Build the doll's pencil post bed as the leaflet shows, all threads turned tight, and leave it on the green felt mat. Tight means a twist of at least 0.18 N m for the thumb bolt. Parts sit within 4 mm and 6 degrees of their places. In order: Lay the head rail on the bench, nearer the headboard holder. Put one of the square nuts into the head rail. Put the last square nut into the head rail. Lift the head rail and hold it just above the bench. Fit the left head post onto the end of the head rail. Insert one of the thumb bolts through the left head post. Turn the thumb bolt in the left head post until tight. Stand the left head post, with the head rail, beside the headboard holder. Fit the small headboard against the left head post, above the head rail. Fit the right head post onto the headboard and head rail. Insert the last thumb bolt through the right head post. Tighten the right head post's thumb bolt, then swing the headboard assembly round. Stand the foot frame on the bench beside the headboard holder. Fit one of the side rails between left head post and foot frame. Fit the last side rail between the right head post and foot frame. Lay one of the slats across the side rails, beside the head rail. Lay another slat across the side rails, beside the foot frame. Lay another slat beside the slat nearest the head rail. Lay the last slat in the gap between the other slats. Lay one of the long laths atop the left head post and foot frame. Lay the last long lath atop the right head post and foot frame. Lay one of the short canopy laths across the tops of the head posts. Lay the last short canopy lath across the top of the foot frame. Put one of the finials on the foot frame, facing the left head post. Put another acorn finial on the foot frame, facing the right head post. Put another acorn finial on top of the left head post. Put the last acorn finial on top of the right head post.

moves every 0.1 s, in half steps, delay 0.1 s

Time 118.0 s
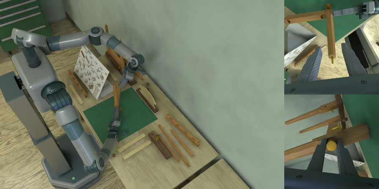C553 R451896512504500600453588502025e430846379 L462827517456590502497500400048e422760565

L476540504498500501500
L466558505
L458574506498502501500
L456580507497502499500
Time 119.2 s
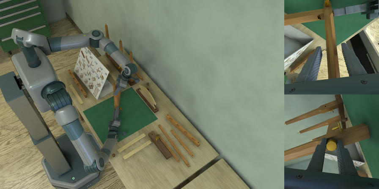C553 R451896512504500600453588502025e430846379 L451850518456590501496499400048e418774574

L496498501500500500460
L498498501500500500460
L498498501500500500460
hold
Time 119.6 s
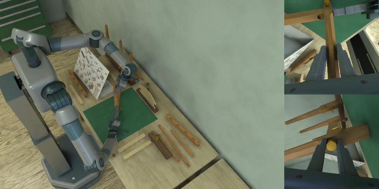C553 R451896513504500600453588502025e430846379 L450850518456590501496498400024e418774574

hold
hold
R498498501500500500521
hold
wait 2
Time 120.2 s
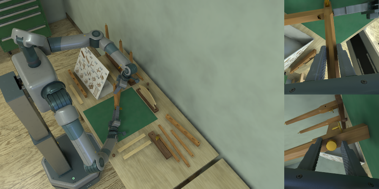C553 R451896512504500600453588502046e430846379 L451850518456590501496499400024e418774574

R496498493
R495498480
R500494462499496496487
R508488444496490489500
R519478443495480480500
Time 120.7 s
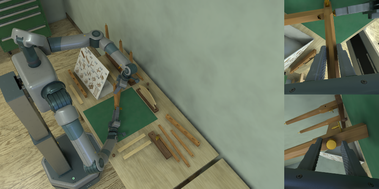C553 R450896510504500600453588502035e430845377 L451850518456590501496498400024e418774574

R528472459493472473500
R536468475491466467500
R540468486490464465500 L496498501
R539470491490464465500
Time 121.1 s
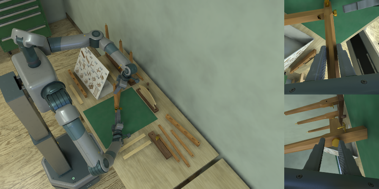C553 R455893502491504600466594493033e440836374 L451850518456590501496499400024e418774574

R538474493490464465500
R537476498490464465500
R539482502490464463500
R537484504490464463500
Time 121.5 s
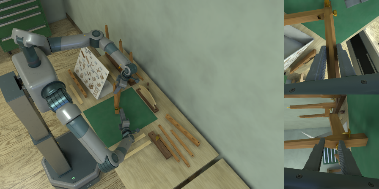C553 R461888501473512595487598484033e454826376 L450850518456590501496498400024e418774574

R538488506490464463500
R538490506490464465500 L498492501
R539490508490464465500e559462556 L498478501500498500500
R539490508490464465500 L508464497500490500500
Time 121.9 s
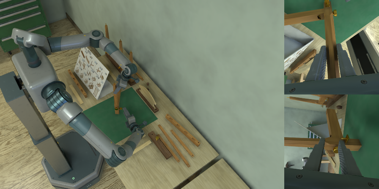C553 R468887502458524587511597478033e464819382 L451850518456590501496498400024e418774574

R539492510490464463500 L522454497500478500500
R539494510490464463500 L538450493502466499500
R539494510490464463500 L547450490502458499500
R541494509490464463500 L554452490502454499500
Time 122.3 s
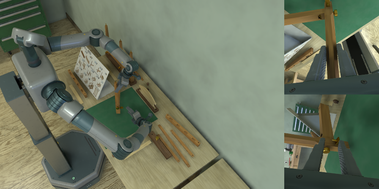C553 R475886503447538576534591478033e473813391 L454844517456590496505498400024e418771574

R542494511490464463500 L554456490502452499500
R542496511490464463500 L552458493502452499500
R540496512490464465500 L549462496502450499500
R542496511490464465500 L545466502502450499500
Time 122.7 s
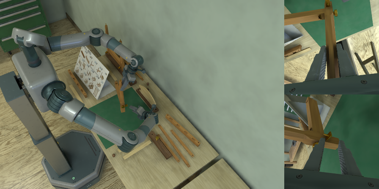C553 R482885505443553562556581482033e479808400 L463837515458590485532498405024e419768572

R542496513490464463500 L541472503502450499500
R545494514490464463500 L536476507500452500500
R545494514490464463500 L533480510500452500500
R545494514490464463500 L532484514501452502500
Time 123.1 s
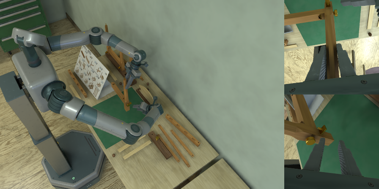C553 R489885507443567547573567492033e484804410 L471833516465590474557499418024e419766573

R546492516490464463500 L530486515501450502500
R546492518490464463500 L527488516501450502500
R547490520490464463500 L525490519502450499500
R545488521490464463500 L522494522502452499500e485492530
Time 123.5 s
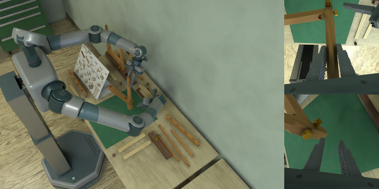C553 R497884510450580533586551505033e488799420 L477831518473590465577499437024e417766577

R546486522490464463500 L521496525502452499500
R548486522490466463500 L518500528501452502500
R547484526490464465500 L516502528501450502500
R548484528490464465500 L511506532501450502500
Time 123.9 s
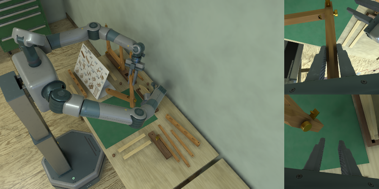C553 R505883513462591519592534521033e491794430 L481831521484590460592499460024e414764584

R547482533491464463500 L510510535501450502500
R547480533491464463500e506466566 L507514538501452502500
R548476534491466463500 L503516541501452502500
R543476534491468467500 L502520542501452502500
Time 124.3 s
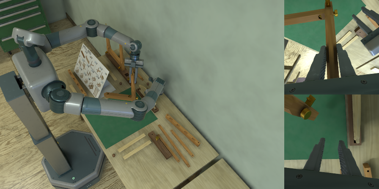C553 R514881518479597508591517538033e492788439 L483833527495590457599499488024e409765592

R536478532492472471500 L500522544500450500500
R529482528494478477500 L497526547500450500500
R520486521496482482500 L496528550500452500500
R513488514498488488500 L492530549499452503500
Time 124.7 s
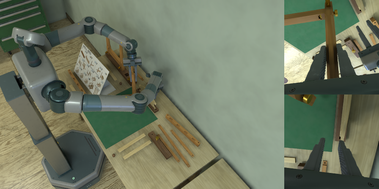C553 R520878523494600501585504553033e492784447 L484837534508590457599499516024e403765600

R505490509497494492500 L490530550499454503500
L488530546499456503500
L490526544501462502500e475500525
L491520535501470502500e479502520
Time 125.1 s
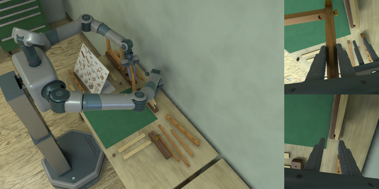C553 R523876525500600500582500557033e492782449 L484843542519590461591499542024e396766607

L490516527501478502500e487500511
L491510518499484503500e494506506
L493504511e495502504
hold
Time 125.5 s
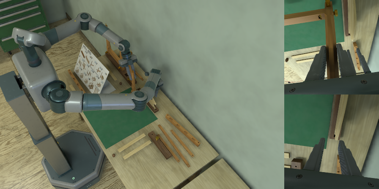C553 R523876525500600500582500557033e492782450 L483847547524590465584499555024e393765610

hold
hold
hold
L497496499498500501500
hold
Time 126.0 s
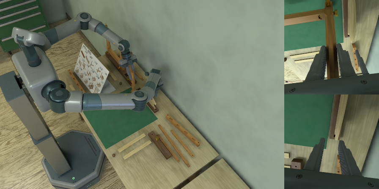C553 R522876525500600500582500557033e492782450 L483847548525590465583500556024e393765611

R497498497
L496494499
hold
hold
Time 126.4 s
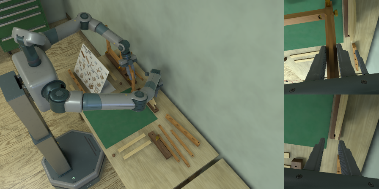C553 R522876525500600500582500557033e492782449 L483847547525590464583500556024e393765611

hold
hold
R491500511
R486504526
R473512556
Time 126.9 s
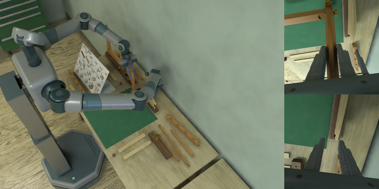C553 R522877526500600500582500557033e492782449 L483847547525590464583500556024e393765611

R462518581
R456520593
R457520591
R467514570
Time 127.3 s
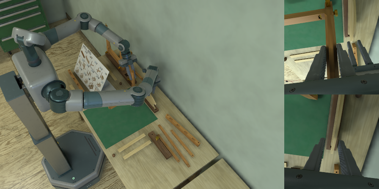C553 R517880538499600499582501557033e490785460 L483847548525590464583500556024e393765611

R476510546
R485504524502500499500
hold
hold
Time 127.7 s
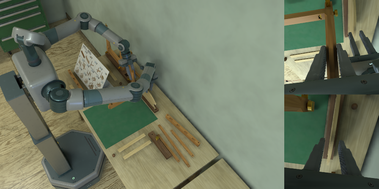C553 R513882546500600499582501557033e486787469 L483847548525590464583500556024e393765611

hold
hold
R497506499
R497516499
R498534501
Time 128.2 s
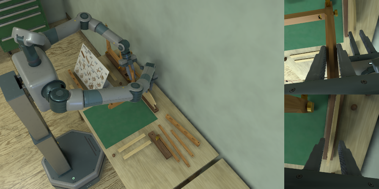C553 R513883546500600500582500557033e486788469 L483847548525590464583500556024e393765611

R498548501
R498554501
R496554499
R497542499
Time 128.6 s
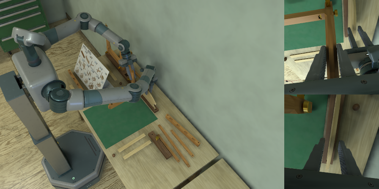C553 R513890547499600500582501557033e484792471 L483847548525590464583500556024e393765611

R497530497
hold
hold
hold
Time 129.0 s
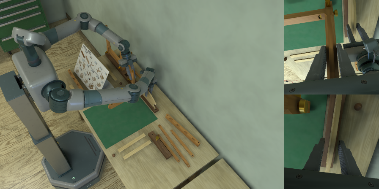C553 R513896546500600500582500557033e482796473 L483847548525590464583500556024e393765611

R497498499500500500467
hold
hold
hold
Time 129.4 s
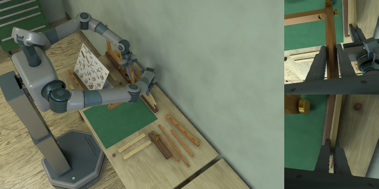C553 R513896547500600500582500557009e482796473 L483847548525590464583500556024e393765611

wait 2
R496484499
R497466497
R497434486
R498408469
R498390444
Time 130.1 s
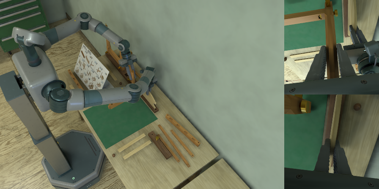C553 R513892546500600500582500557009e484793472 L483847548525590464583500556024e393765611

R497384423500498500500
R497382410
R495384405499496503500
R490386402499492503500
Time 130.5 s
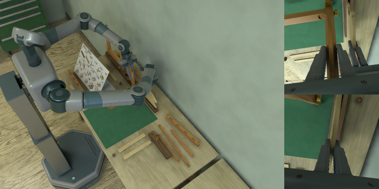C553 R513874536501600500582499557009e491782456 L483847548525590464583500556024e393765611

R482390403499484503500e519434401
R465398404501474502500
R452410409499462503500
R441432419499456503500
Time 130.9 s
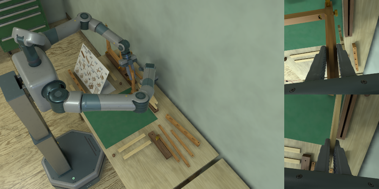C553 R511857521500600500577500563009e495771438 L483847547525590464583500556024e393765611

R434450432498450501500
R433468447498450501500
R433480457498448501500
R431488466499450503500
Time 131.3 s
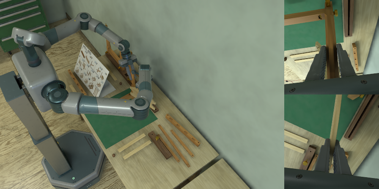C553 R502848508500600500559500581009e495766425 L483847547525590464583500556024e393765611

R430492473501450502500
R430496482501450502500
R429498490501448502500e500500500
R428502499501448502500e501498516
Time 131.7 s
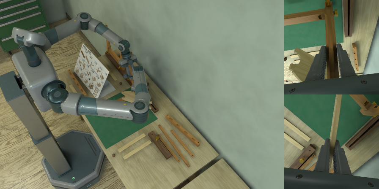C553 R491847504500600500533500594009e494765419 L483847547525590464583500556024e393765611

R427504508500450500500
R426508519500450500500
R425510528498450501500
R424514539499450503500
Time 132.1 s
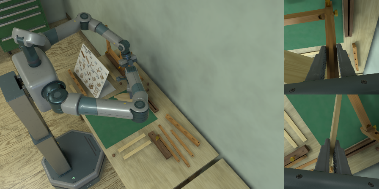C553 R480848504499600500505500600009e494765422 L483847547525590464583500556024e393765611

R422518550501450502500
R421522561501450502500
R421524567501450502500 L496496501
R422524569500452500500e494518601 L504498505
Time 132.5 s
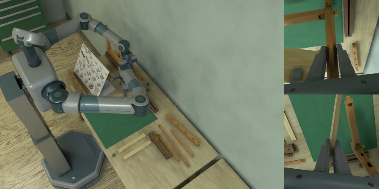C553 R468851512499600499477500597009e495768433 L483847547525590464583500556024e393765611

R430522568500454500500e491512598 L515498514498500501500
R448518564502460499500 L534500524497500503500
R469516559501468502500 L550502534
R497512552503478501500 L555502538497500503500
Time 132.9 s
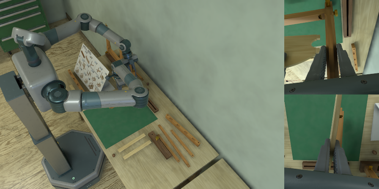C553 R457855523499600499452501588009e494770449 L485848549524590464583501556024e394766609

R520510546 L551502533
R534506539502494499500 L536500526
R544504536 L522500516
R545502533 L511502509
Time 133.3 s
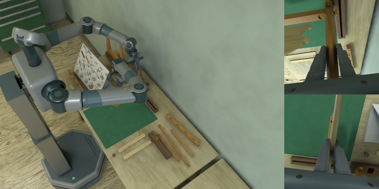C553 R459857531498600499444500583009e493771455 L494849555522590463583503556024e398770605

R545500531 L506502506
R539500529 L503500503499500503500
R531500523
R520500514 L498498501500500500500
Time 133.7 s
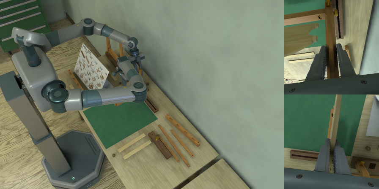C553 R466858536498600499443500582009e492772458 L496850557522590462583503556024e400772603

R508498506
hold
hold
hold
